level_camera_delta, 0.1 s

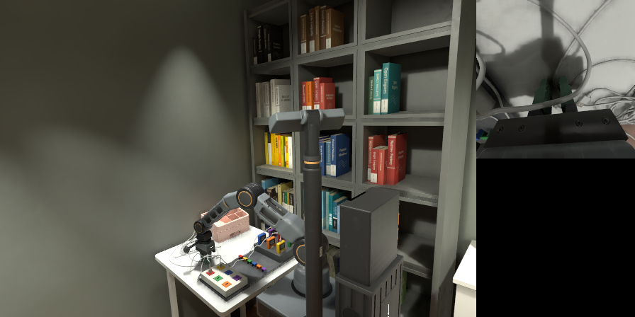R -208 744 1256, 0 100 0, -72 0 70, 17. Base. Camera 762, -1 18 98, 100 6 0

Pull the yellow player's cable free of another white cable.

R500505500 B500500500
